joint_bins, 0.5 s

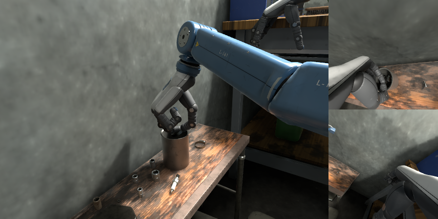R joints 78 55 -90 121 -136 73 -106, 693 -214 807, 0 0 -100, 100 0 0, 136, tips 21 -15 175, 30 148 177, 6 149 178, -18 150 173, -40 147 146. L joints 35 20 -32 81 16 -93 60, 795 235 595, -24 -17 -96, -77 -56 29, 0, tips 25 -57 154, 27 -74 156, 9 -64 89, -14 -60 80, -31 -59 72. Torso joints 257. Camera 419 692 909, 65 -66 -37, -73 -68 -7

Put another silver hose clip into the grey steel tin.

128 128 128 128 128 128 128 255 128 128 128 128 128 128 128 128 128 128 128 128 128 128 128 128 128 128 128 128 128 128 0 128 129 129 128 126 129 128 128 128 128 128 128 128 128 128 128
